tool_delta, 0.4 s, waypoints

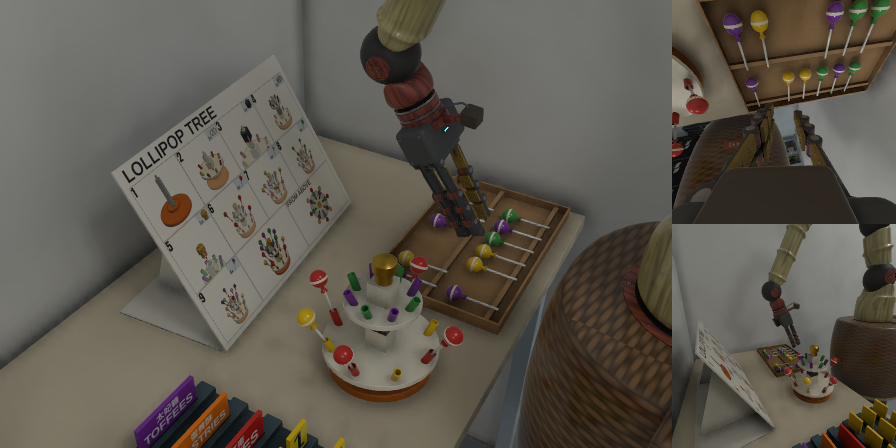R 206 653 915, 48 87 -12, 53 -17 83, 32. Base. Camera 788, 0 59 81, 100 0 0

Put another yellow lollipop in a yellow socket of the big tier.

R539519570516481489500
